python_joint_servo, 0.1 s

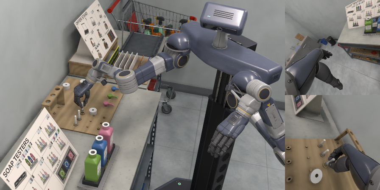R joints 4 79 104 86 -42 -77 -97, 459 -497 74, 0 0 -100, 100 -9 0, 0, tips 14 40 124, 24 57 126, 6 53 125, -10 40 59, -21 40 54. L joints 79 81 -30 116 87 -116 26, 349 350 381, 0 0 -100, -100 0 0, 96, tips 15 12 123, 21 -106 124, 4 -106 125, -13 -107 122, -28 -104 102. Torso joints 635. Base. Camera 1238 943 1286, -52 -63 -57, -80 60 6
right.servo_j([0.071, 1.382, 1.817, 1.504, -0.727, -1.346, -1.699])
right.gripper.move(0.000)
right.move_thumb(0.014, 0.040, 0.124)
right.move_index(0.024, 0.057, 0.126)
right.move_middle(0.006, 0.053, 0.125)
right.move_ring(-0.010, 0.040, 0.059)
right.move_little(-0.021, 0.040, 0.054)
left.servo_j([1.383, 1.418, -0.525, 2.023, 1.520, -2.022, 0.452])
left.gripper.move(0.096)
left.move_thumb(0.015, 0.012, 0.123)
left.move_index(0.021, -0.106, 0.124)
left.move_middle(0.004, -0.106, 0.125)
left.move_ring(-0.013, -0.107, 0.122)
left.move_little(-0.028, -0.104, 0.102)
torso.move(0.635)
base.move(0.000, 0.000, 0.000)

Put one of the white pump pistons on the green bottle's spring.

right.servo_j([-0.025, 1.473, 1.772, 1.590, -0.808, -1.381, -1.651])
right.move_thumb(0.016, 0.044, 0.123)
right.move_index(0.023, 0.052, 0.124)
right.move_middle(0.006, 0.052, 0.124)
right.move_ring(-0.010, 0.041, 0.058)
right.move_little(-0.021, 0.041, 0.053)
left.servo_j([1.384, 1.417, -0.525, 2.021, 1.519, -2.022, 0.450])
